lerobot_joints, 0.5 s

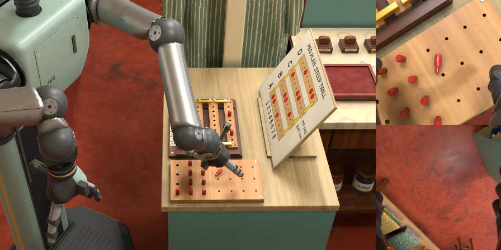R joints 158 60 -144 119 -85 30 46, 421 -383 282, 0 0 -100, 0 100 0, 126, tips 0 -75 145, 23 74 147, 0 74 147, -23 74 147. L joints 101 -15 -140 59 -83 26 -36, 582 115 71, -3 55 -84, 98 -14 -12, 126, tips 0 71 147, 23 -102 129, 0 -73 147, -23 -101 131. Torso joints 776. Base. Camera 1007 -999 1300, -32 67 -67, 90 44 1
{"right_j1.pos": 157.8, "right_j2.pos": 59.5, "right_j3.pos": -143.7, "right_j4.pos": 119.0, "right_j5.pos": -84.7, "right_j6.pos": 29.6, "right_j7.pos": 45.6, "right_grip.pos": 100, "right_thumb_x.pos": 0.0, "right_thumb_y.pos": -75.4, "right_thumb_z.pos": 145.1, "right_index_x.pos": 23.0, "right_index_y.pos": 73.7, "right_index_z.pos": 146.7, "right_middle_x.pos": 0.0, "right_middle_y.pos": 73.7, "right_middle_z.pos": 146.7, "right_ring_x.pos": -23.0, "right_ring_y.pos": 73.7, "right_ring_z.pos": 146.7, "left_j1.pos": 101.0, "left_j2.pos": -15.4, "left_j3.pos": -139.7, "left_j4.pos": 58.9, "left_j5.pos": -83.3, "left_j6.pos": 26.1, "left_j7.pos": -35.8, "left_grip.pos": 100, "left_thumb_x.pos": 0.0, "left_thumb_y.pos": 71.0, "left_thumb_z.pos": 146.6, "left_index_x.pos": 23.0, "left_index_y.pos": -102.3, "left_index_z.pos": 129.2, "left_middle_x.pos": 0.0, "left_middle_y.pos": -72.5, "left_middle_z.pos": 147.2, "left_ring_x.pos": -23.0, "left_ring_y.pos": -100.9, "left_ring_z.pos": 130.8, "t1.pos": 776.3, "forward.pos": 0.0, "left.pos": 0.0, "turn_left.pos": 0.0}

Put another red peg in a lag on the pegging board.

{"right_j1.pos": 157.8, "right_j2.pos": 59.5, "right_j3.pos": -143.7, "right_j4.pos": 119.0, "right_j5.pos": -84.7, "right_j6.pos": 29.6, "right_j7.pos": 45.6, "right_grip.pos": 100, "right_thumb_x.pos": 0.0, "right_thumb_y.pos": -75.3, "right_thumb_z.pos": 145.1, "right_index_x.pos": 23.0, "right_index_y.pos": 73.6, "right_index_z.pos": 146.8, "right_middle_x.pos": 0.0, "right_middle_y.pos": 73.6, "right_middle_z.pos": 146.8, "right_ring_x.pos": -23.0, "right_ring_y.pos": 73.6, "right_ring_z.pos": 146.8, "left_j1.pos": 101.7, "left_j2.pos": -13.1, "left_j3.pos": -138.1, "left_j4.pos": 61.1, "left_j5.pos": -81.9, "left_j6.pos": 25.5, "left_j7.pos": -35.4, "left_grip.pos": 90, "left_thumb_x.pos": 0.0, "left_thumb_y.pos": 65.3, "left_thumb_z.pos": 145.3, "left_index_x.pos": 23.0, "left_index_y.pos": -102.6, "left_index_z.pos": 129.0, "left_middle_x.pos": 0.0, "left_middle_y.pos": -63.0, "left_middle_z.pos": 146.9, "left_ring_x.pos": -23.0, "left_ring_y.pos": -102.9, "left_ring_z.pos": 128.8, "t1.pos": 776.3, "forward.pos": 0.0, "left.pos": 0.0, "turn_left.pos": 0.0}
